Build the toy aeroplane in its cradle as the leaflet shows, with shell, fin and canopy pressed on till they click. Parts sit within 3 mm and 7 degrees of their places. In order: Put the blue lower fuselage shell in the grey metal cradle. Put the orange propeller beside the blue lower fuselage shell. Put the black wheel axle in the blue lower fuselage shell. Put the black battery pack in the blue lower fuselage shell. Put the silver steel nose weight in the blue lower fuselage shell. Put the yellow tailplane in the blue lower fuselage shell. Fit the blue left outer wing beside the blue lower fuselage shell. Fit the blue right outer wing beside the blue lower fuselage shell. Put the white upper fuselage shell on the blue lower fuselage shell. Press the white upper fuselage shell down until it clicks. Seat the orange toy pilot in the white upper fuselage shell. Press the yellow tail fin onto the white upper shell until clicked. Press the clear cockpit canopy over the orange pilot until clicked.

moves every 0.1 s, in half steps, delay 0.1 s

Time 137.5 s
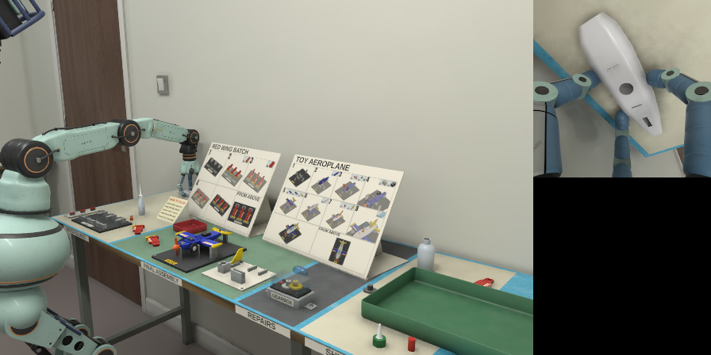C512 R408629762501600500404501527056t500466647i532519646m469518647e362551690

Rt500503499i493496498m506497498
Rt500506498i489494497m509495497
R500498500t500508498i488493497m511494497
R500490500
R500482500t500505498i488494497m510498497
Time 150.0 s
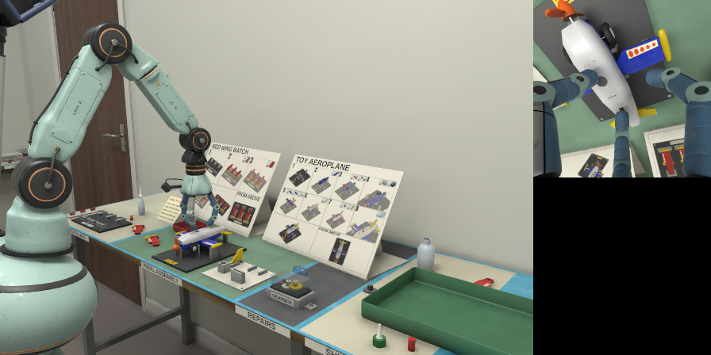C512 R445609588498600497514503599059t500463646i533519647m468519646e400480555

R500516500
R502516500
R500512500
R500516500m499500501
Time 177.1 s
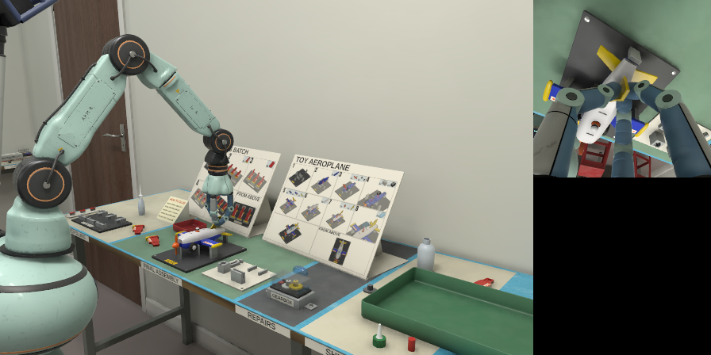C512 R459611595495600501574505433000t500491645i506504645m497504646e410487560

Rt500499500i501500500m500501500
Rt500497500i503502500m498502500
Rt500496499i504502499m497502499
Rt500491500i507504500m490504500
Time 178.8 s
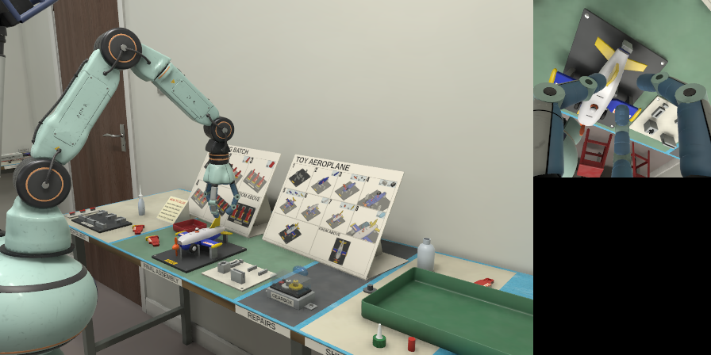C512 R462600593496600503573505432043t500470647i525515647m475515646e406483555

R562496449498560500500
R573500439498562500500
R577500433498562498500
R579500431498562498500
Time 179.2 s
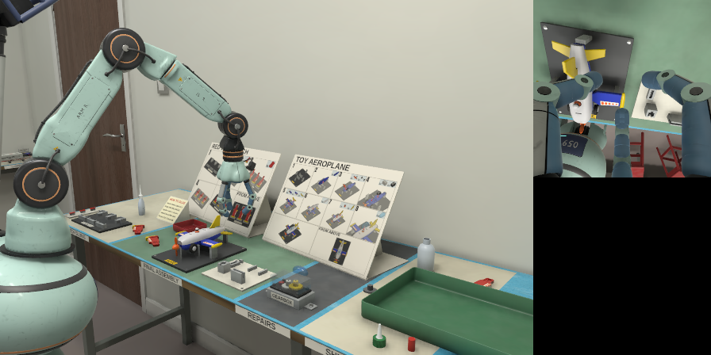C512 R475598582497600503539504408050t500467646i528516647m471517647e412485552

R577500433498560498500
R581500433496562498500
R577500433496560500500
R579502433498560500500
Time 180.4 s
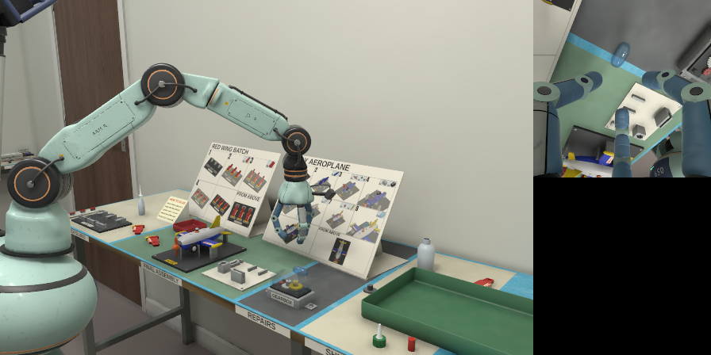C512 R518608546499600500430500428050t500467646i528516647m471517647e440508539

R500558500
R498542502
R498522502
R500506500
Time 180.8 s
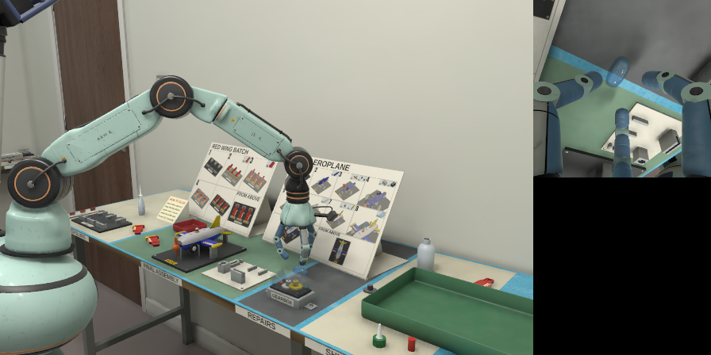C512 R519621545500600500430500428050t500467646i528516647m471517647e444514539

hold
hold
R504510502
R508520504i499499500m501500500
R506520502t500504499i495497498m505497498
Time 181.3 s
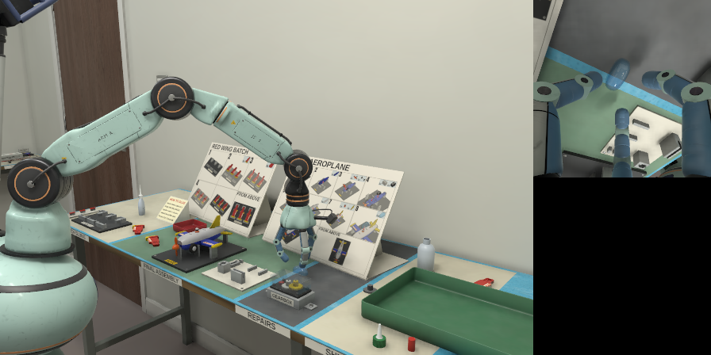C512 R519622546500600500430500428050t500467646i528516647m471517647e444515539

R502518500t500501500i499500500m501500500
R500522500t500505499i494497499m506497499
R500526500t500499501i501501501m499501501
R500518500m499500501
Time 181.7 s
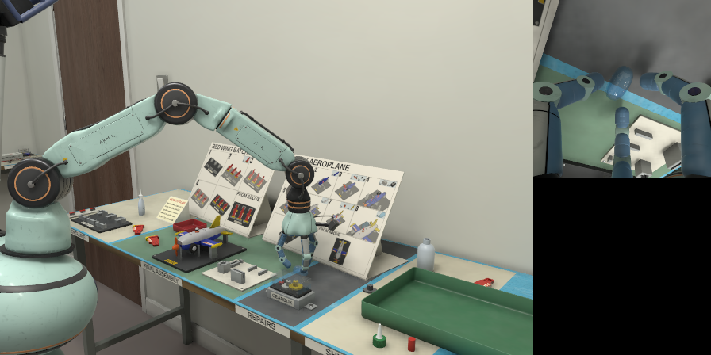C512 R520627546500600500430500428044t500470646i526515646m474515646e446518540

Rt500498501
hold
Rt500506500i496497500m504497500
hold
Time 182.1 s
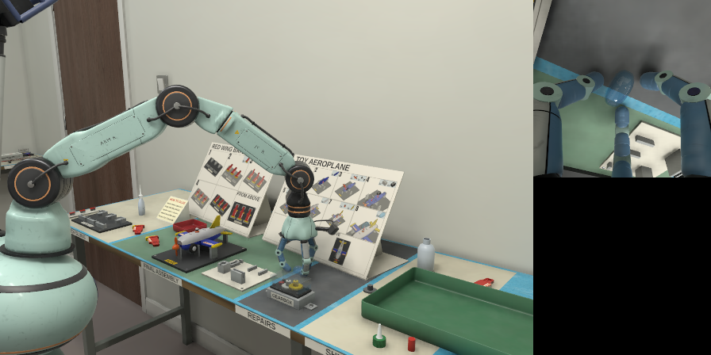C512 R520629546500600500430500428044t500470647i526515647m474515647e447519540

Rt500506500i496497500m505497500
Rt500506500i496498500m505498500
Rt500506500i496498500m505498500
Rt500506500i496498500m505497500
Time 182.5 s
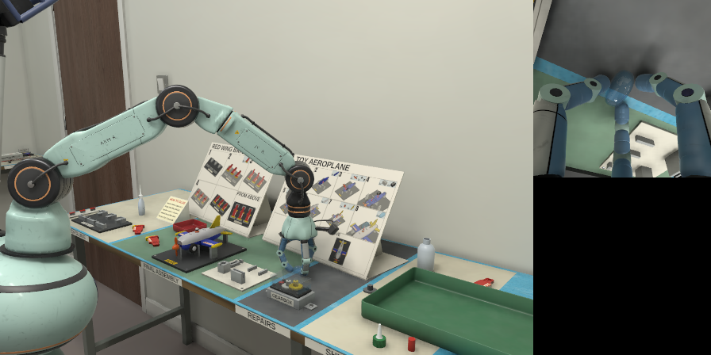C512 R520629546500600500430500428031t500477647i521512647m479512647e447519540

Rt500501500i496497500m501499500
Rt500504498i496498498m504497498
Rt500508496i491495495m510494495
Rt500513494i486492493m515491492
Rt500513494i486491493m516491492
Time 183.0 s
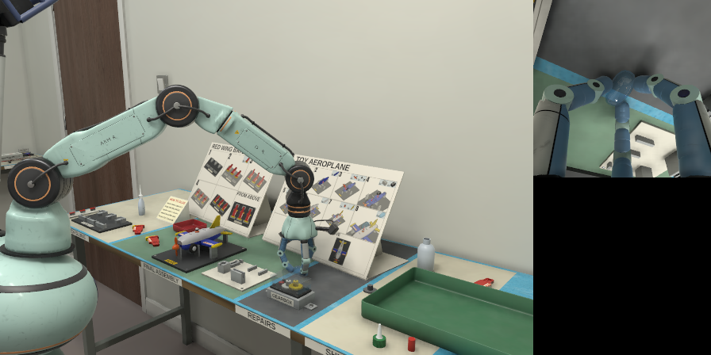C512 R520629546500600500430500428027t500480647i519511646m481511647e447519540

R500492500m514490492
R500482500i488492494
R500474500
R500474500m513490493
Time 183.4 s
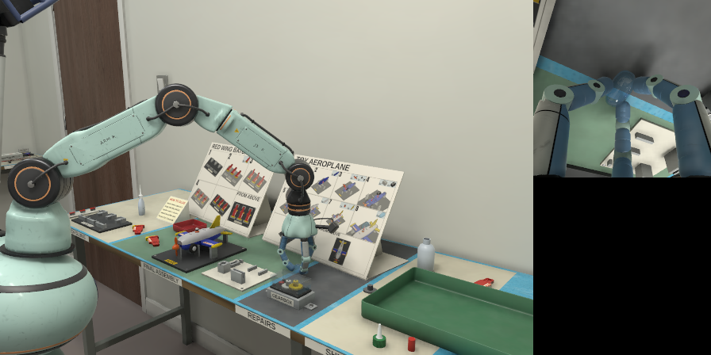C512 R520627546500600500430500428025t500480646i518511646m482511646e446518540

R500474500
R500478500
R500486500
hold
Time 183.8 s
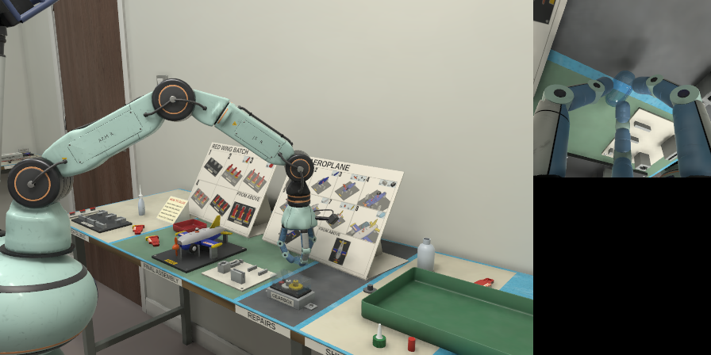C512 R520622546500600500430500428025t500480646i518511646m482511646e445515539

hold
hold
R492486506
R482472509500496500500
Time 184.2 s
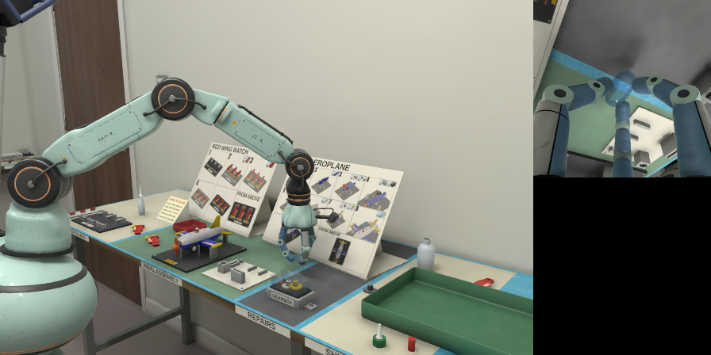C512 R520621546500600500430500428025t500480646i518511646m482511646e444515539

R467472517500482500500
R453482522500466500500
R435484531500452500500i488491494m513489493
R418482539500442502500
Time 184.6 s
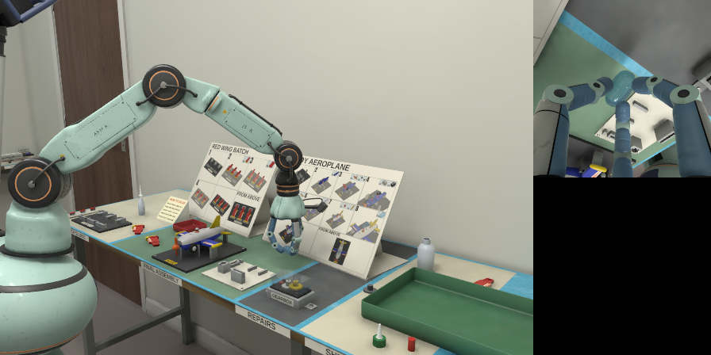C512 R511616550500600500445500417025t500480646i518511646m482511646e439507541

R410480542500440502500
R408478544500440502500
R408480544500440502500
R408480546500440502500
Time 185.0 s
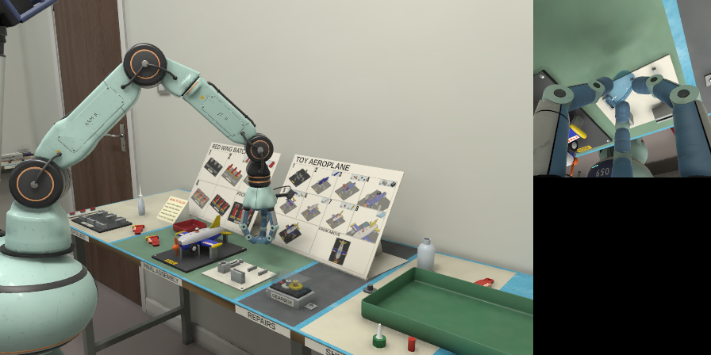C512 R489611560500600500493500400025t500480646i518511646m482511646e423492547

R408480546500440502500
R406480546500440502500
R408480544500440502500
R408480544500440502500
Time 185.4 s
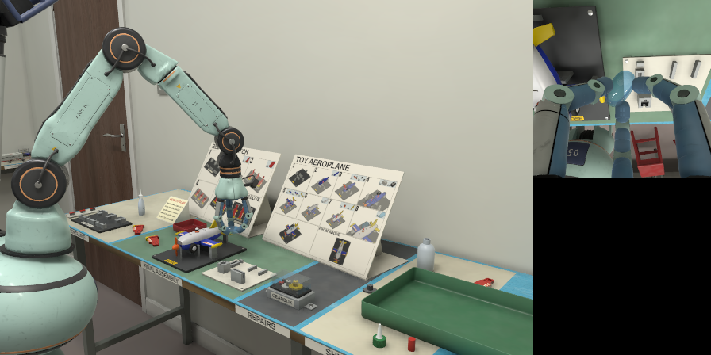C512 R471607569500600500532500405025t500480646i518511646m482511646e413485549

R412482544500438502500
R420484539500442502500i488491494m512488493
R435490533500454502500
R449500526502468502500
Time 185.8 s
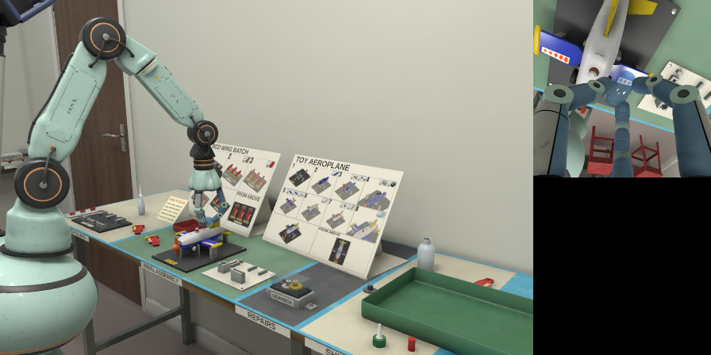C512 R453603577500600499570499429025t500480646i518510646m482510646e400478549

R469516517502484502500
R488526507500496502500
R496520502
Ri489490494
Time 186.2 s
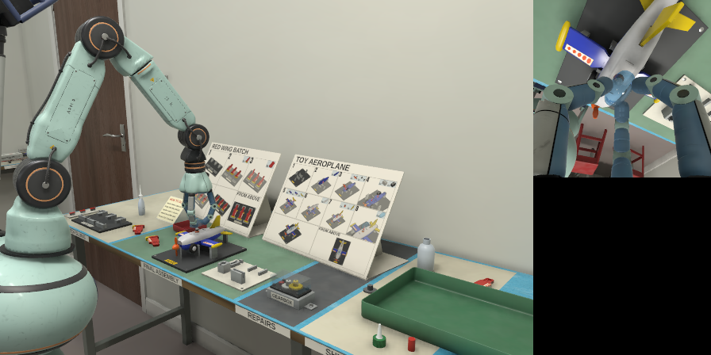C512 R447606580499600499578500437025t500480646i517510646m482510646e397477551

R500500500
hold
hold
R502502500
R502504502502500502500
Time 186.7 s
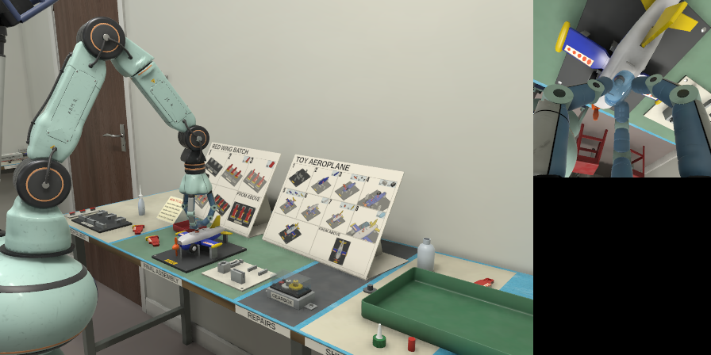C512 R447607581499600500578500437025t500480647i518510646m482510646e398478551

R502504502
R500504500
R500506500
R500510500
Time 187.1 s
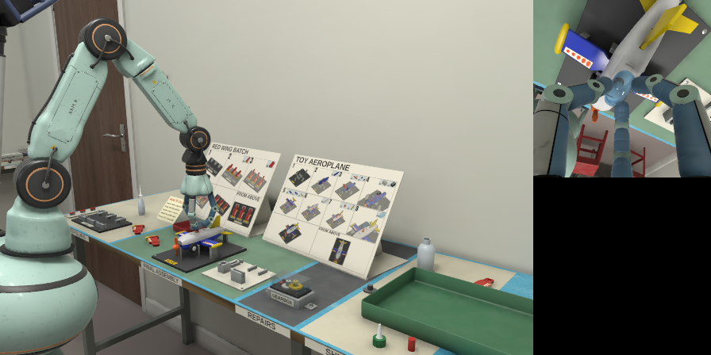C512 R447607581498600500578502437025t500480647i518510646m482510646e399478551

R500512500
R500514500
hold
hold
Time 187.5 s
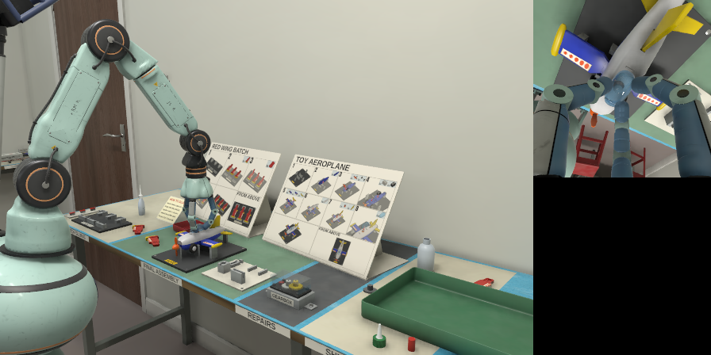C512 R447610581498600500578502437025t500480647i518510646m482510646e401479552

R500500500
Ri490490494
hold
Rt500515493i488489493m514488492
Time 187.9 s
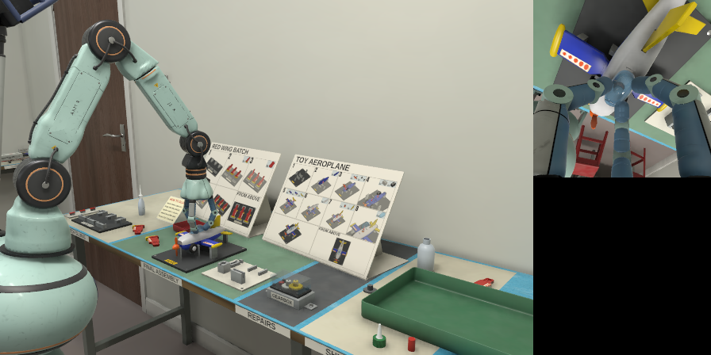C512 R447610581498600500578502437025t500480647i518510646m482510646e401479552

Rt500517492i486488492m515487491
hold
R500504500
R500510500
R500514500
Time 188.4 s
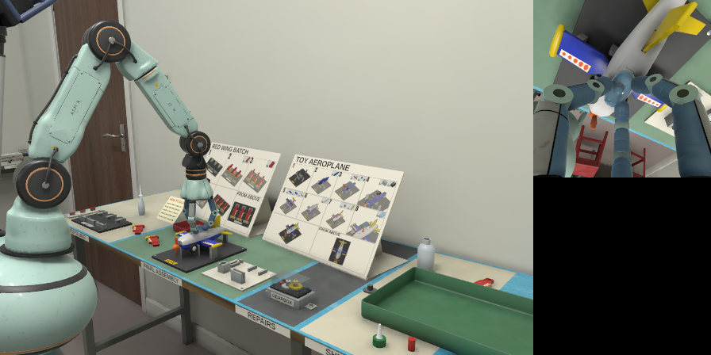C512 R447611581498600501578502437025t500480646i518510646m482510646e401480553

R500518500
R500522500
R500524500t500516493i483491491m518490490
R500524500
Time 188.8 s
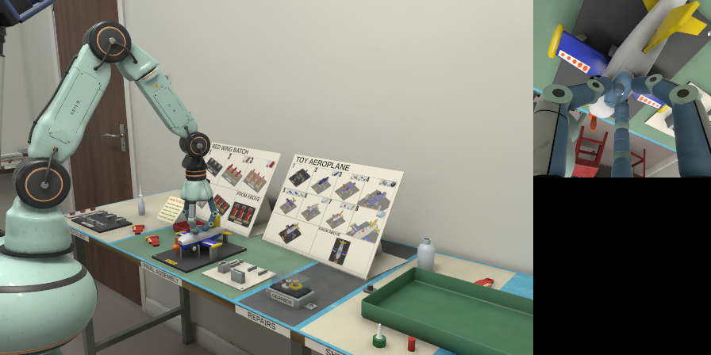C512 R447611581499600501578502437025t500479646i517510645m482510645e401480553

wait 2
R500516500
R500508500
R500502500
R500496500
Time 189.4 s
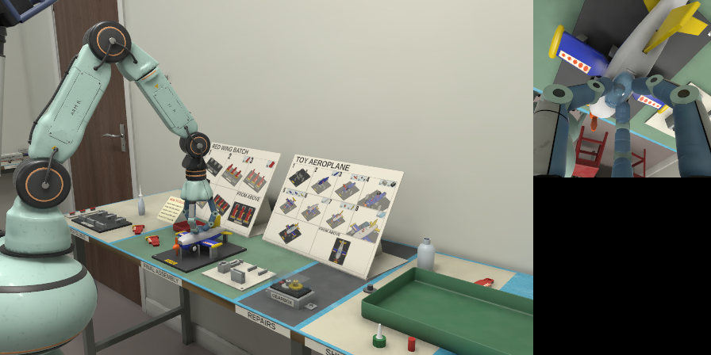C512 R447611581498600501578502437024t500480646i517511645m483511645e401480553

R500496500
hold
R500498500
hold
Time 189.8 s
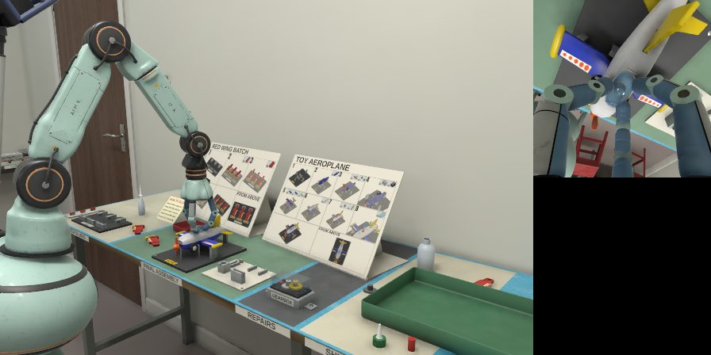C512 R447611581498600500578502437024t500481646i517511645m483511645e401480553

hold
hold
R500502500500504500500
R500504498500508500500t500511495i487492493m513491493
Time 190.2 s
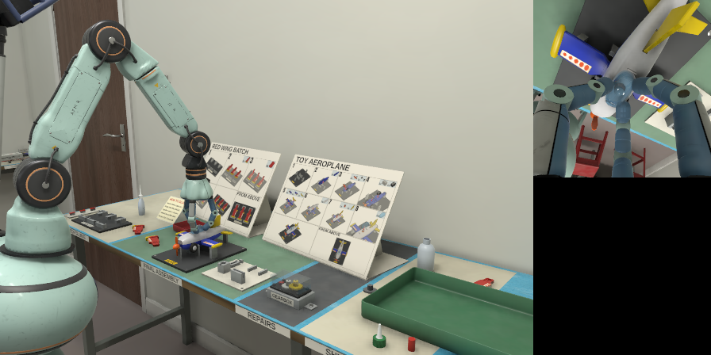C512 R447611581498600500577502436024t500481646i517511645m483511645e401480553

Rt500504498i495497498m505497498
R500502500t500499500i501501500m499500500
Rt500497500i502502500m497502500
Rt500495500i504503500m496502500
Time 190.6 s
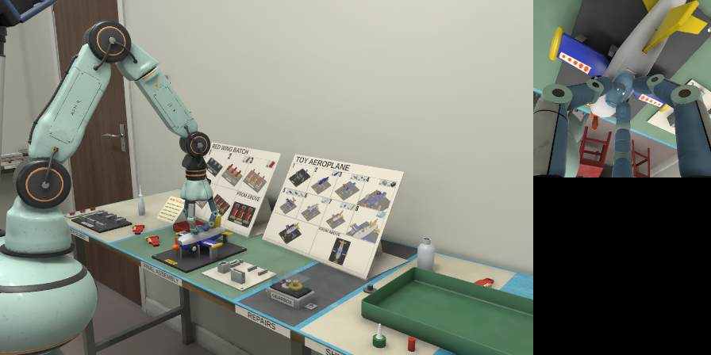C512 R447611581498600501575502434028t500479646i519512646m481512646e401480553

Rt500491500i508504500m492503500
Ri506503501
Rt500496500i504501501m496501501
hold
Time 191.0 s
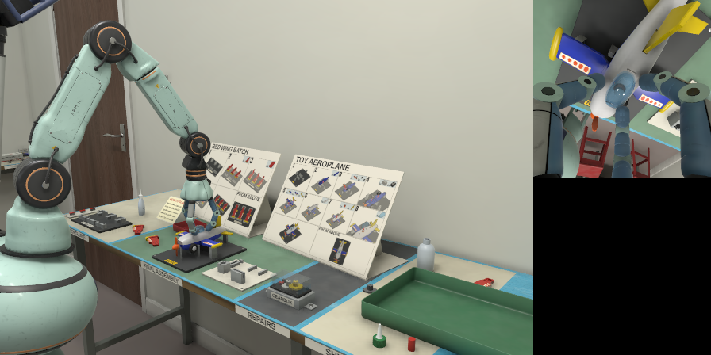C512 R447611581498600500575502434043t500470646i525515646m474515646e401480553

hold
R500480500
R500458500t500494500i507503500m495503500
R500438500t500487500i512507500m489506500
R500424500
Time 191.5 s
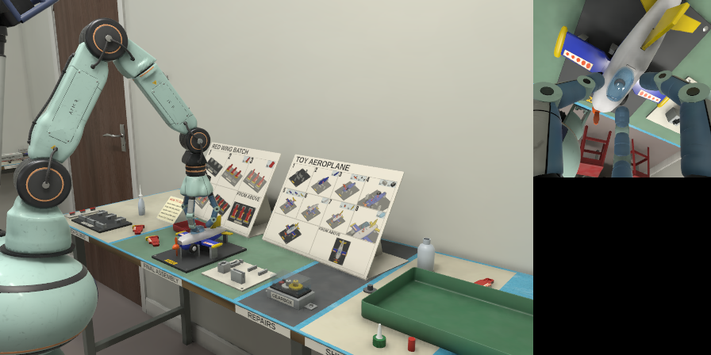C512 R447607581499600501575501434046t500469646i527515647m473516647e398478551

R498420500
R498422500
R500438500
R502456500
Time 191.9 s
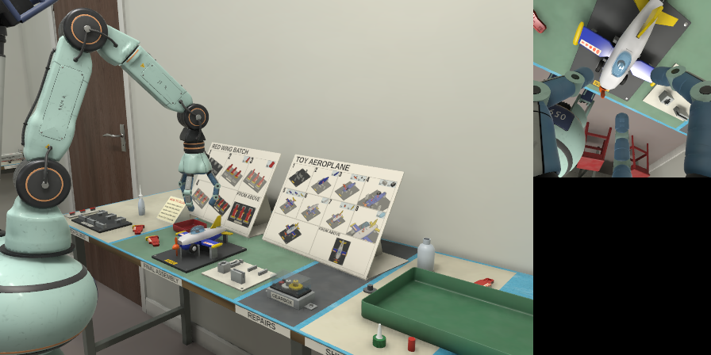C512 R447590581499600501575501434069t500457646i537521646m463521647e389473545

R500478500
R500494500
hold
hold
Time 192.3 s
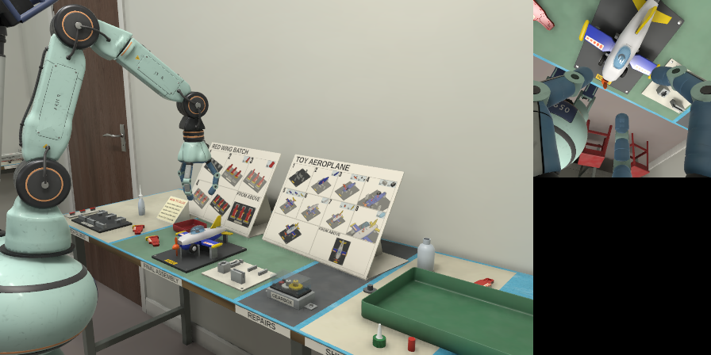C512 R447584581499600501575501434070t500457646i537522646m463521647e386472543

hold
hold
hold
hold
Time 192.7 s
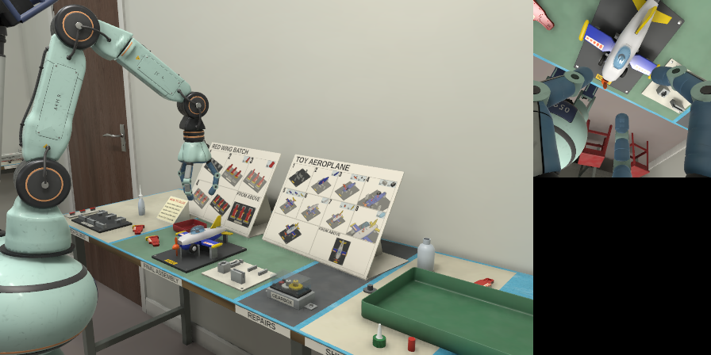C512 R447584581498600500575501434070t500457646i537522646m463521647e386472543

hold
hold
hold
hold
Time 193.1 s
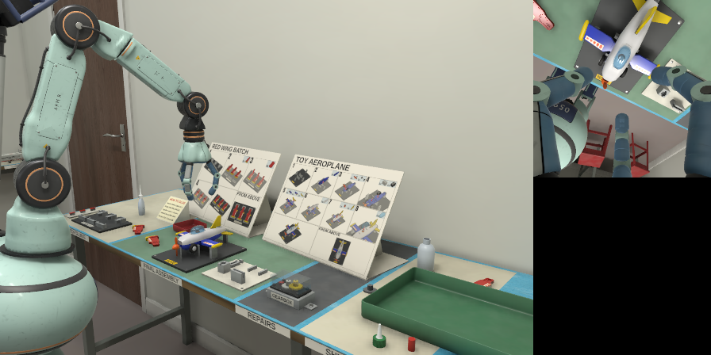C512 R447584581498600500575501434070t500457646i537522646m463521647e386472543

done
